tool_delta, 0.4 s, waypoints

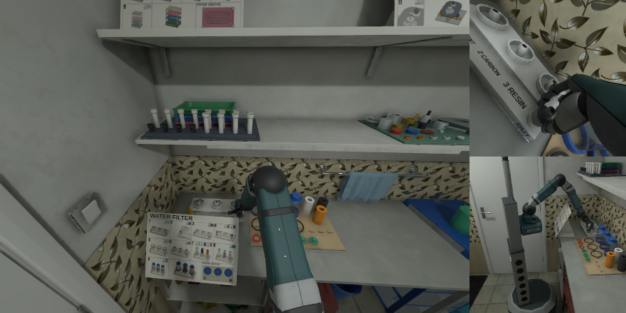R 27 780 646, 0 100 0, -16 0 99, 8, tips 0 31 124, 29 62 126, 7 45 70. Base. Camera 847, 0 50 86, 100 0 0

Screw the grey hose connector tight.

R499500500500500500493t515502498i489498498m500500500 B500500500
